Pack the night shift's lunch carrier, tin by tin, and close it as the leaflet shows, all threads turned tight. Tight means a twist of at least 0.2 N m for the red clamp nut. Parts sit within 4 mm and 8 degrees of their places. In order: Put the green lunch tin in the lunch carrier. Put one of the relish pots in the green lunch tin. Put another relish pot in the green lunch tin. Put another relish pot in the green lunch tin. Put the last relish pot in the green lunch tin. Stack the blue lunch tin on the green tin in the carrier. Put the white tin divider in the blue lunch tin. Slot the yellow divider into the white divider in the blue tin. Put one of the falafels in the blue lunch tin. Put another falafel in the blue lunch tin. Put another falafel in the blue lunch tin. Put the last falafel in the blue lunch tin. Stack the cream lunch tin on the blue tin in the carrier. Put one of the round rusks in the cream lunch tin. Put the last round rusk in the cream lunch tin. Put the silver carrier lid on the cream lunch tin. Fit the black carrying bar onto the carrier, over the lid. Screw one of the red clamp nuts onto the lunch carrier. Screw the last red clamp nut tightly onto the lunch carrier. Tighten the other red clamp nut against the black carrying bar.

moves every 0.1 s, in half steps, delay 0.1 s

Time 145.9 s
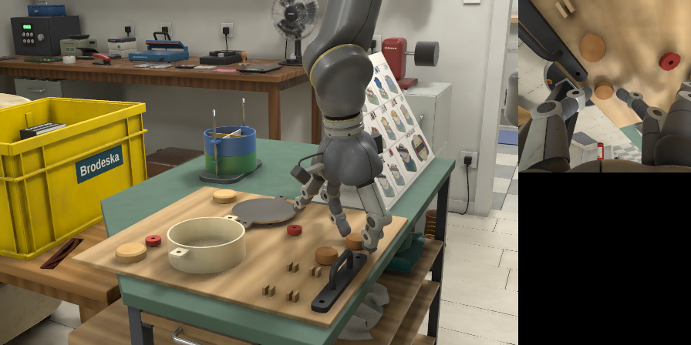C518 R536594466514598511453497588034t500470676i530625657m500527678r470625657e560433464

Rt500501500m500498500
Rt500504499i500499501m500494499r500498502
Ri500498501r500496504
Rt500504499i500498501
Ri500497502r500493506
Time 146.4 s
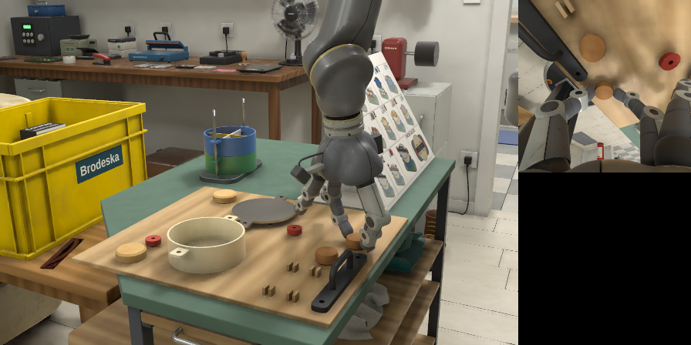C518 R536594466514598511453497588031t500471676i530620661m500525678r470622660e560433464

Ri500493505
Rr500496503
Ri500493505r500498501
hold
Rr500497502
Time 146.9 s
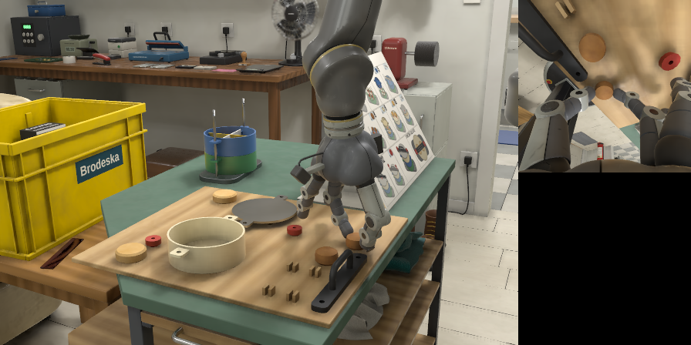C518 R536594466514598511453497588030t500471676i530612667m500525678r470615665e560433464

R500492500r500495503
R500482500
R499468504
R494460511
R479462527
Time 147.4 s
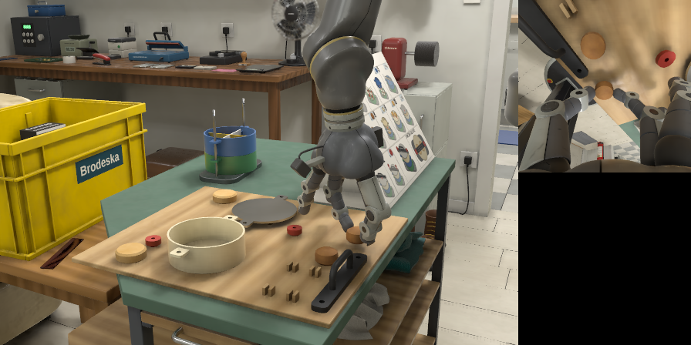C518 R536589467514598511453497588030t500471676i530611668m500525678r470610668e564429465

R462466546498502499500
R446462570498504499500
R438454588500504500500
R434450597
R435450602500502500500
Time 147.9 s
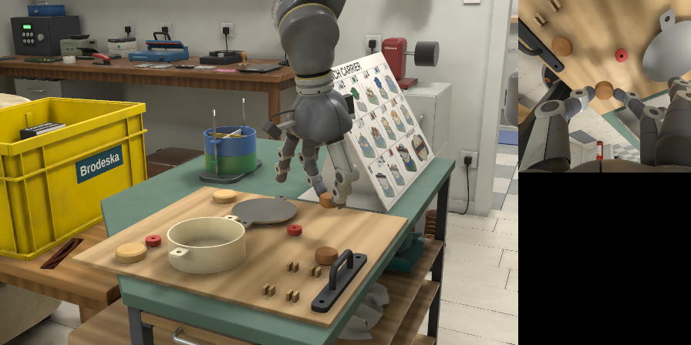C518 R523577484514598510456498590030t500472676i530611668m500525678r470610668e567426477

R438450605500504500500
R443450607502504501500
R448450606502504501500e498510546
R450450607500504500500
R453452610500504500500
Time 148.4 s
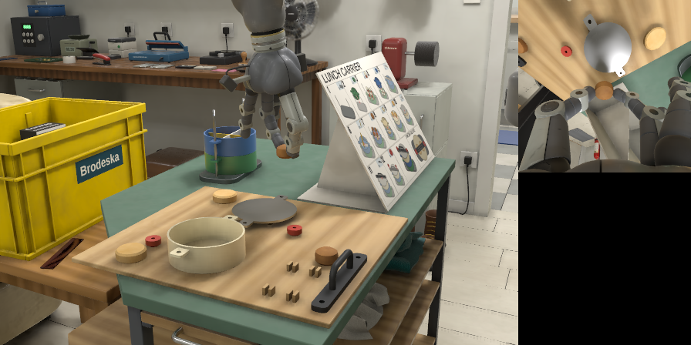C518 R507563513515598509459498591030t500472676i530611668m500525678r470610668e567428490

R456458612502504501500
R460470613502504501500
R464480615
R468490616502504501500
R471496617502504501500
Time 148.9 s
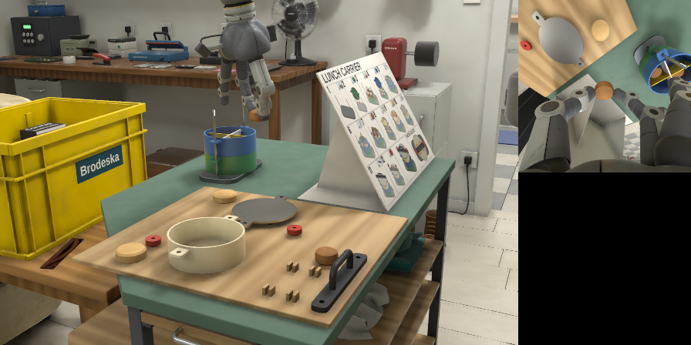C518 R495554545515598509462498592030t500472676i530611668m500525678r470610668e561438503

R476500617502504501500
R480504618
R483514609501502503500
R488528596499504502500
R493544570
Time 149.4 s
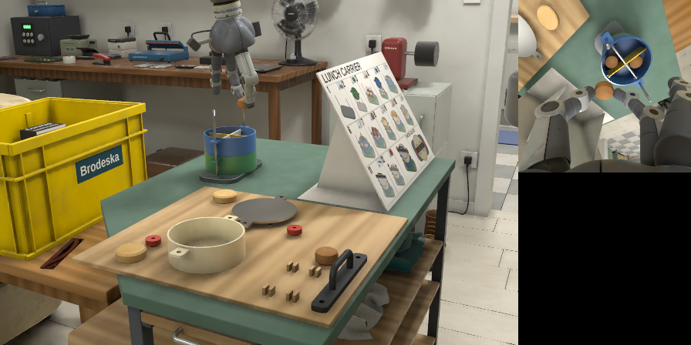C518 R490556576516598508465498594030t500472676i530611668m500525678r470610668e555457519

R495552543
R497538518
R499522504
hold
R500504500502500501500
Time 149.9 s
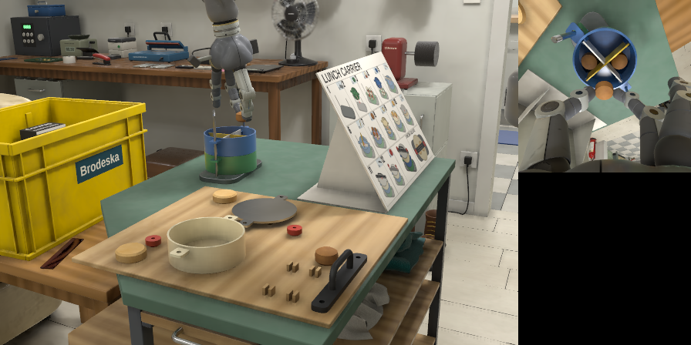C518 R489566584515598508466498594030t500472676i530611668m500525678r470610668e553465523

hold
hold
hold
R499508497
R497518497
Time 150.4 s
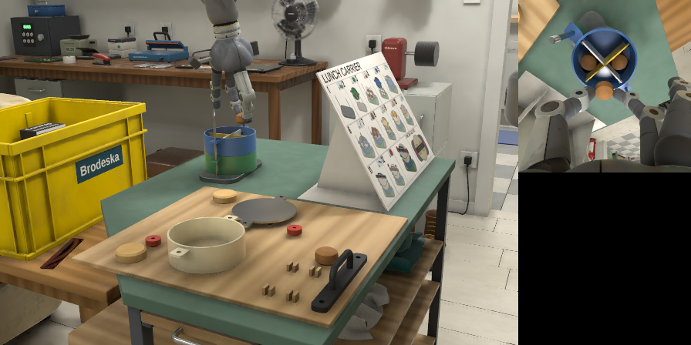C518 R489567584515598509466497594030t500472676i530611668m500525678r470610668e553465523

R497526497
R498528499
R500522500
R500514500
hold
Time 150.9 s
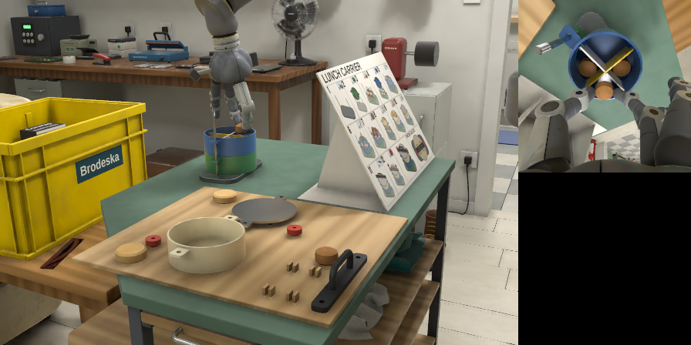C518 R488573584515598508466497594030t500472676i530611668m500525678r470610668e552468523

hold
hold
Rt500501500m500498500
Rt500501500m500499500
Rt500498500m500502500
Rt500497500m500503500
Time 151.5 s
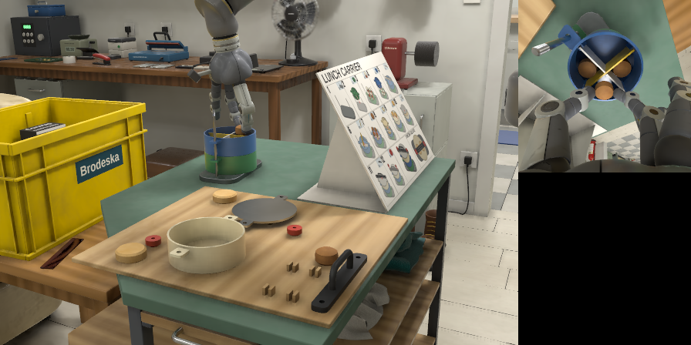C518 R488573584515598509466497594031t500471676i530611668m500526678r470610668e552468523

Rt500495500m500504500
Ri500504497m500505500r500504497
Ri500509494r500509494
Ri500511492r500510493
Rt500499500i500509493r500509493
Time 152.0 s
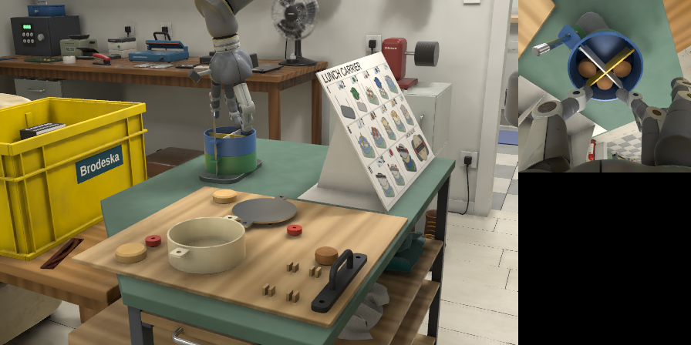C518 R488573584515598509466497594041t500466676i530619662m500531678r470618663e552468523

Ri500505496r500506495
Ri500504496r500505496
hold
Ri500502498
hold
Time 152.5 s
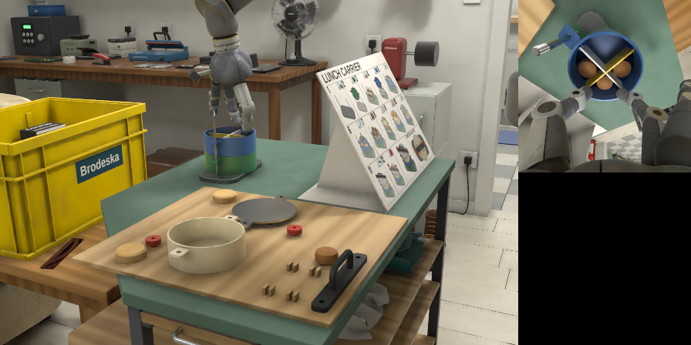C518 R488573584515598509466497594042t500466676i530625657m500531678r470625657e552468523

hold
R500494500
R500484496500502500500t500498500m500502500
R494460481499506502500
R489436460499510502500
R482422429499518504500
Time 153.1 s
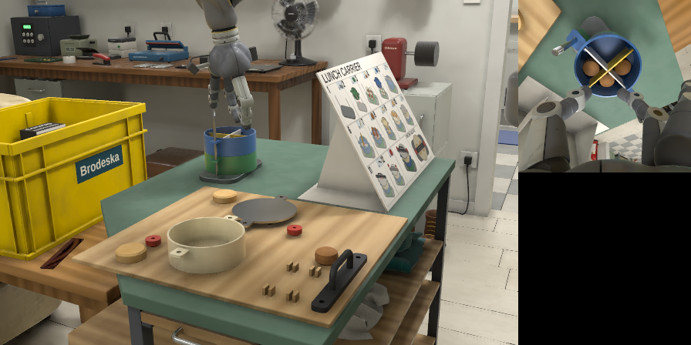C518 R487565579514599508470497595045t500465676i530625657m500533678r470625657e553462520

R477426402498528506500
R477444385497532507500
R482464376499534508500e515434442
R488484372499536508500
R494496372499538508500
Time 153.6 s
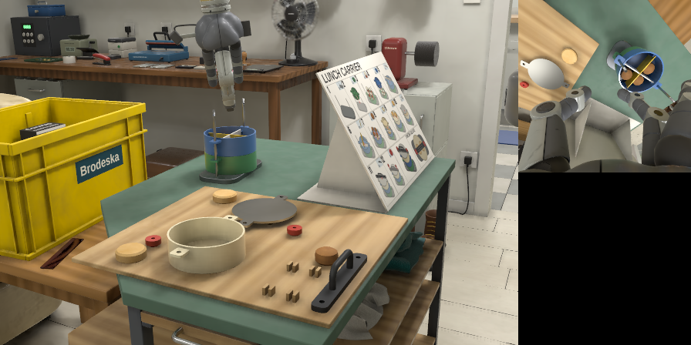C518 R482552548508600504500496600046t500464676i530625657m500533678r470625657e556443504

R501500377499538508500
R509498378499536508500
R519498381501536509500
R525500381502536507500
R531500383502536507500
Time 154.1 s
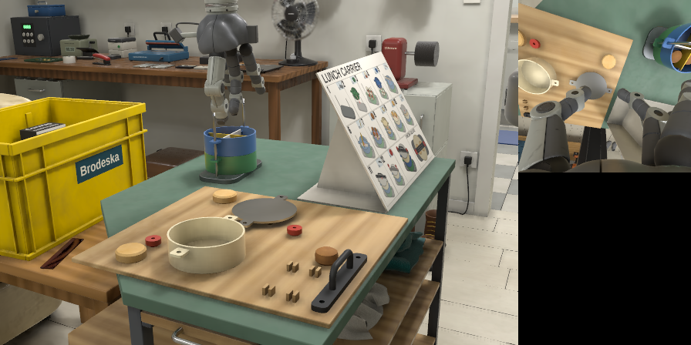C518 R485552514501600503535497593046t500464676i530625657m500533678r470625657e563430485

R538500386504536508500
R548500388504536508500
R554502390504536508500
R559510392506536507500
R566524392507538505500
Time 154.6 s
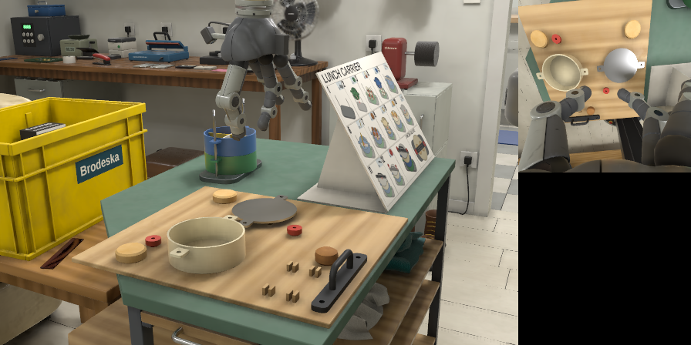C518 R498553483495600508566497575046t500464676i530625657m500533678r470625657e576420467

R570546398505536504500
R573568406505534504500
R574582416505530504500
R571586424505528504500
R556580442506522502500
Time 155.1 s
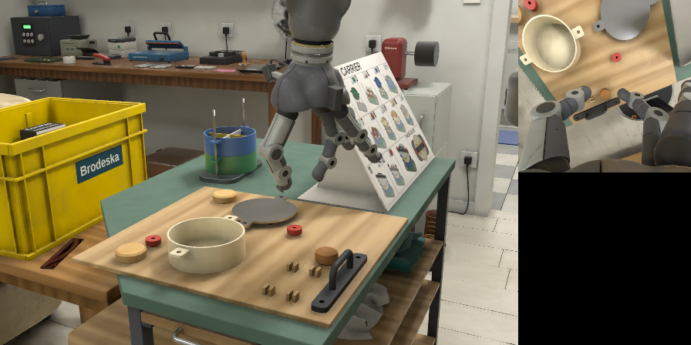C518 R518571458494599515586497551046t500464676i530625657m500533678r470625657e579422447

R537568463504514501500e483538432
R520546482e488528453
R507522494e493516478
R500508500e496506492
R499502502e500504494
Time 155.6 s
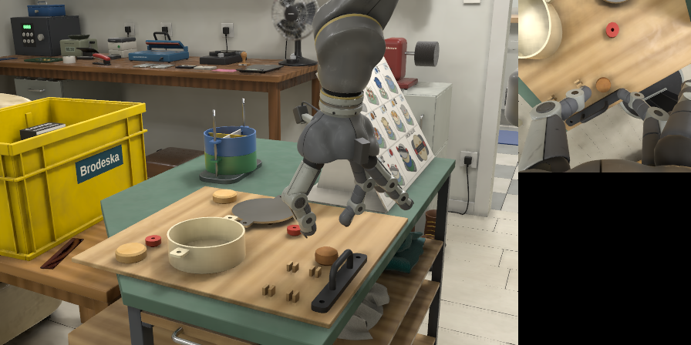C518 R523582453494598517589497546046t500464676i530625657m500533678r470625657e576429436

hold
hold
hold
hold
R500512500
R503526499499502502500
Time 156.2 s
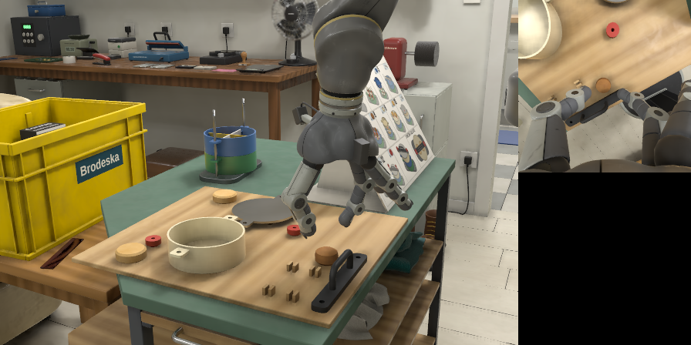C518 R523583453494598517589497546046t500464676i530625657m500533678r470625657e575429435

R501538498e479526482
R500546500e473532481
R500538500e474528490
R499526502e482516497
Re491508501
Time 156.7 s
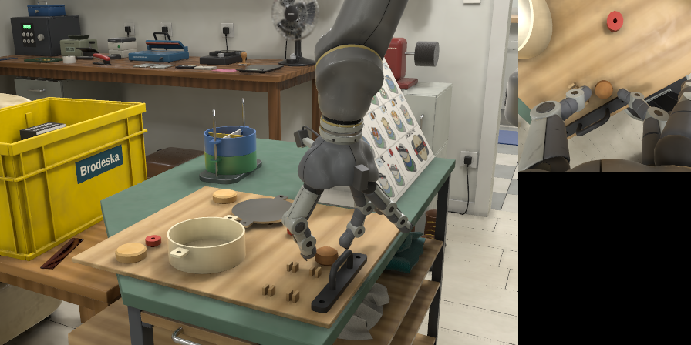C518 R523593453494598517589498545046t500464676i530625657m500533678r470625657e569436432

R502504501
hold
Rt500505500m500495500
Rt500512500m500489500
Rt500503499i500498502m500494498r500499501
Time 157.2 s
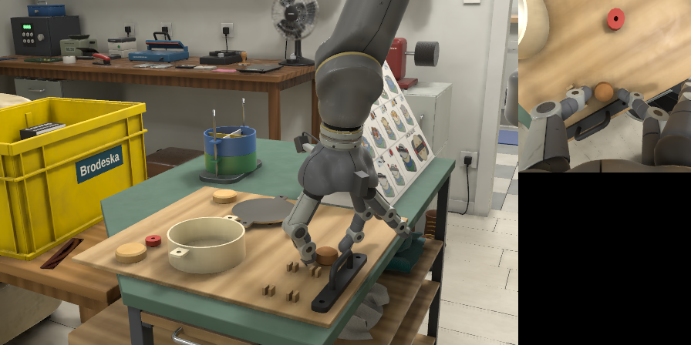C518 R523594453494598517589498545038t500468676i530625657m500530679r470625657e569436432

Rt500503500i500500501m500497500r500500499
Rt500501499m500498499
Rt500505499i500498502m500494499r500498501
Ri500496504r500498502
Ri500495504m500495499r500499501
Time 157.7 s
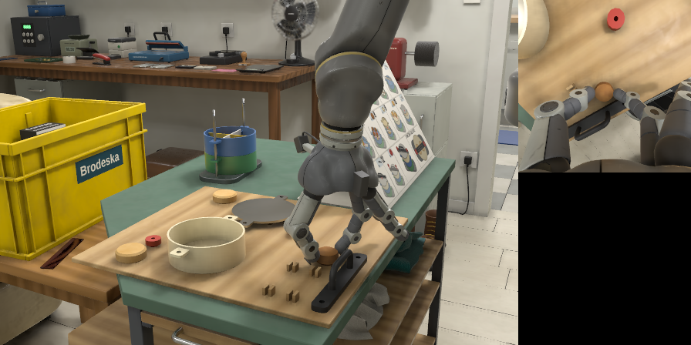C518 R523594453494598517589498545030t500472675i530621660m500525678r470618663e569436432

Rr500499500
Ri500496503r500499501
Ri500495504
R500498500i500495504r500496503
R500490500r500499501
R500482500
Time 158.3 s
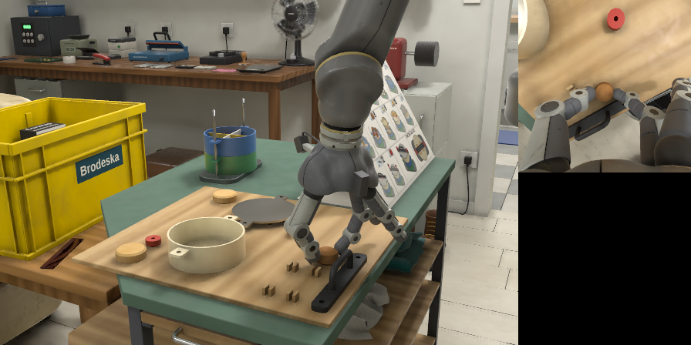C518 R523594453494598517589498545030t500472675i530614666m500525678r470615665e569436432

R499472502
R496462505500498500500
R487464519500492500500
R474468535501486498500
R455464558501480498500
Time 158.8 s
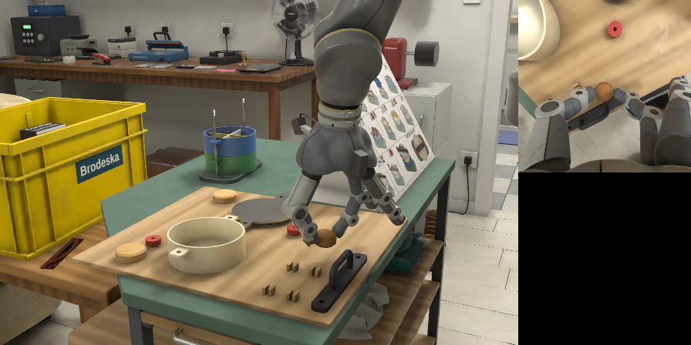C518 R521585456493598516587498549030t500472675i530613667m500525678r470617664e573430437

R442454576500472500500
R438448592500468500500
R438444599500466500500
R438442603500466500500
R440442604500464500500
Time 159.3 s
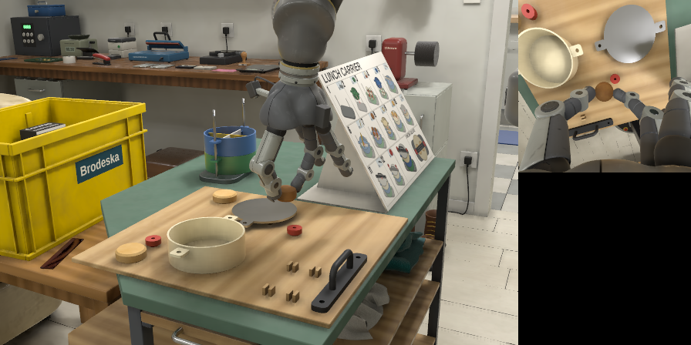C518 R505572479490598514570497572030t500472675i530613667m500525678r470617664e571425458

R444442605500464500500
R448442606499464502500
R451442608499464502500
R455442609500464500500
R458448612500464500500
